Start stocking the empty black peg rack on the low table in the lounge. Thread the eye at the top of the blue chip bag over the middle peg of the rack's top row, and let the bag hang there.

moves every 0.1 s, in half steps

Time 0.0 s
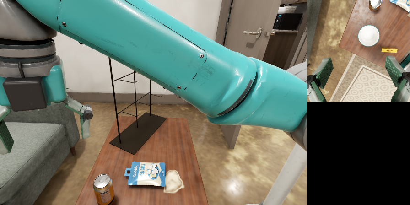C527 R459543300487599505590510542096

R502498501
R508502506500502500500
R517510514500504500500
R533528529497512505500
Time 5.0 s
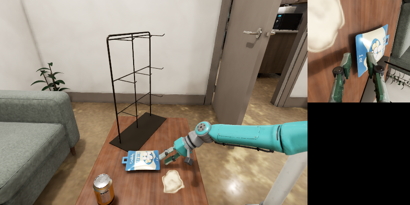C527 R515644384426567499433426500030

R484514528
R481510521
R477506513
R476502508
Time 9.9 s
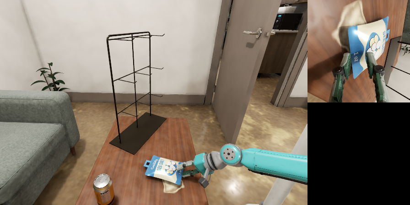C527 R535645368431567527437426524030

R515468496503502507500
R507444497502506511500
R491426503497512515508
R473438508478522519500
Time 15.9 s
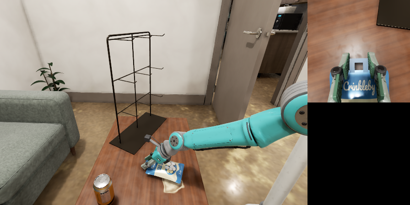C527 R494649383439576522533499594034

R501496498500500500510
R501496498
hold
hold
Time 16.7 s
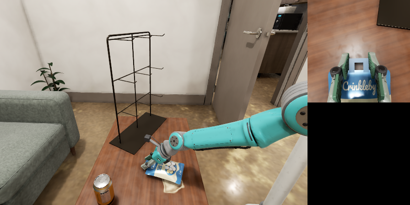C527 R494649383439576522533499594036

R500498500500500500497
hold
hold
R503496499500500500490
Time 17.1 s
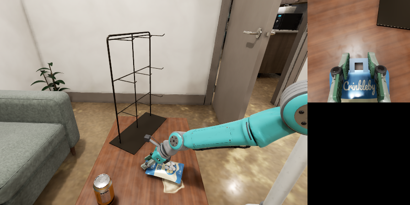C527 R494649383439576522533499594035

R503496499500500500490
hold
R500496500501500503504
hold
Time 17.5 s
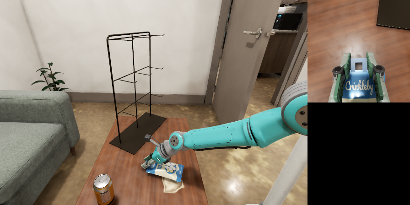C527 R494649383438576522533500594029

R501498498500500500505
hold
hold
hold
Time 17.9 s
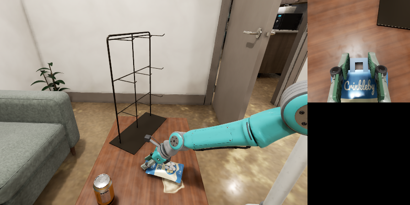C527 R494649383439576522533500594035

hold
hold
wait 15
R502490501502500501500
R502482501502500504500
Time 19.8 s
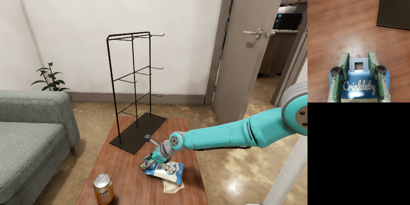C527 R494649383438576522533499594035

R502468501508500510500
R502450504512500518500
R503424509513502523500
R506404516513504523500
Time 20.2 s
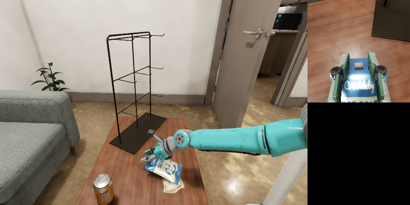C527 R494638384430566528534496594035

R510396524510506524500
R513396528506506523500
R513398531504506519500
R514400536502506518500
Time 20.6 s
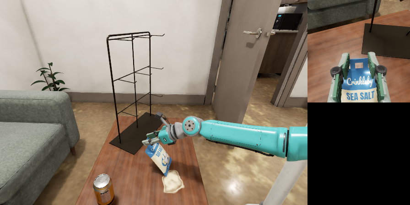C527 R497616390423553534539497592036

R515400539502506518500
R515402539503506517500
R517402540503506517500
R517404543502506516500
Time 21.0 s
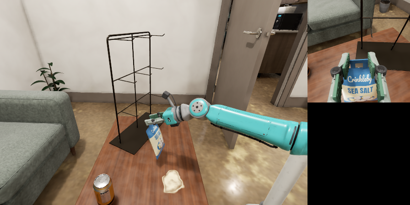C527 R500594399418543539543501590035

R515404542503504514500
R515404542503504514500
R515404542503504514500
R516404544504504512500
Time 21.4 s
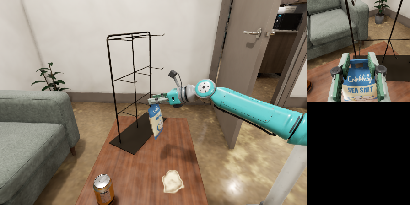C527 R503574408415534542545504589035

R514404543506504513500
R515404542506504513500
R514402541504504512500
R512402539505502511500
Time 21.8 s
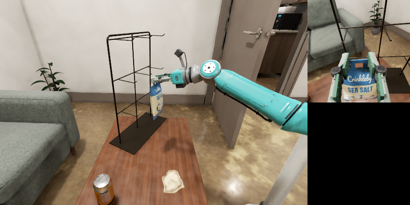C527 R507552418414524545548505588035

R512404539507502512500
R512402539507502512500
R510402536509502511500
R510402536511504509500
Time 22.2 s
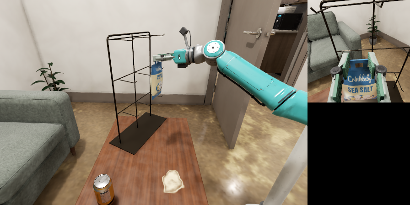C527 R509531426413515547548504588035

R509410530512504508500
R506422523512502508500
R503446517507502507500
R503464509504502505500
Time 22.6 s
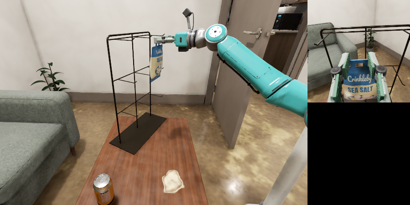C527 R510515432413506550550501587035

R503482502
hold
hold
R499494504497500493500
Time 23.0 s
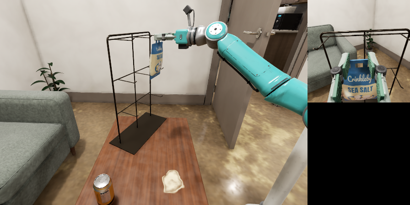C527 R510513433414505550550500586035

R497490512493500486500
R494484520489500481500
R489482527486500474500
R484482530485502473500
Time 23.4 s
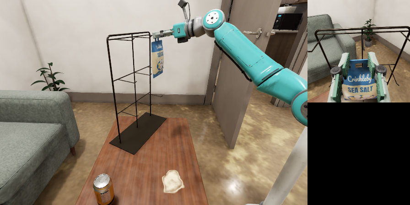C527 R508511437416522549550499587035

R481482528485502473500
R482486524487500479500
R482490519492500487500
R484496513
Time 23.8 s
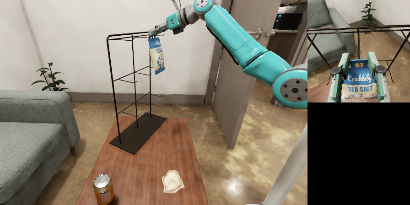C527 R503509443421539547551500586035

R484500509
R486504507
R487508506
R488506507
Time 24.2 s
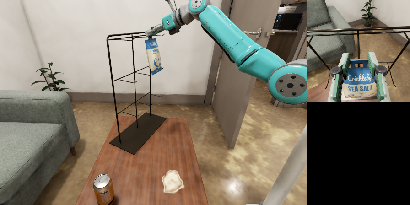C527 R500510445421540547551500586035

R486504507
R481502511504500505500
R474502514506500509500
R470500516509500516500
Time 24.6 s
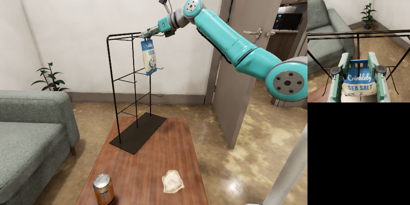C527 R495512448420536547551500586035

R472500517511500519500
R479502513511500519500
R488502507509500516500
hold
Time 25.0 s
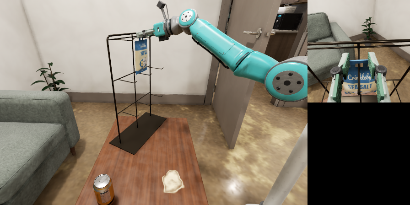C527 R489512451416521549550500586035

hold
R503500499502500501500
hold
hold
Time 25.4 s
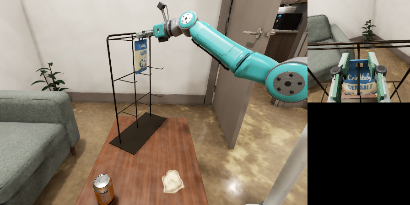C527 R489512451415520550550499586036

hold
R501498498500500500526
hold
hold
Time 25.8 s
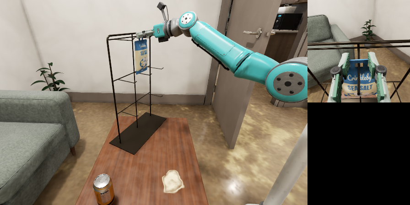C527 R489512451415520550551499586035

hold
hold
hold
R504496498500500500528
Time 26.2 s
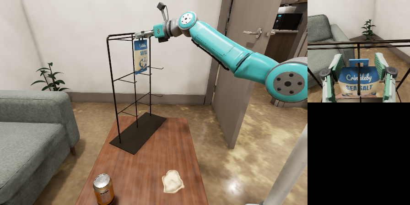C527 R489513451415520550550499586062

R513496492
R524496485
R543494476498500496500
R559494465496500492500
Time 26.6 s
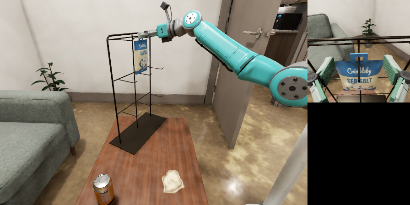C527 R495512448416521549551500586090

R571494459492500487500
R573496455488500482500
R572496457489500481500
R566496462492500483500
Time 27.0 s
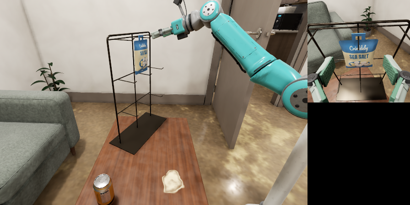C527 R510512439419534548551500586089

R548498472493500488500
R529496481
R516496491
hold
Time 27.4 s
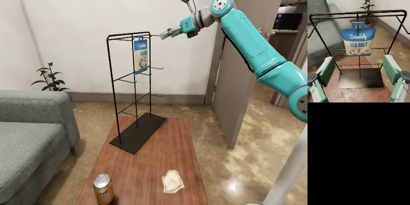C527 R518512434421540547551500586089

hold
hold
hold
hold
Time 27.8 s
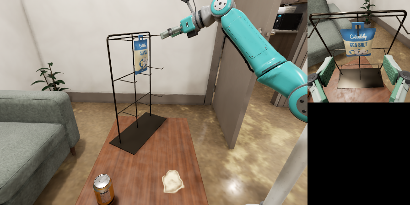C527 R518512435421540547551500586089

hold
hold
hold
hold
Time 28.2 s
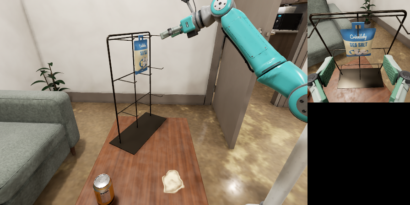C527 R518512435421540547551500586089

done
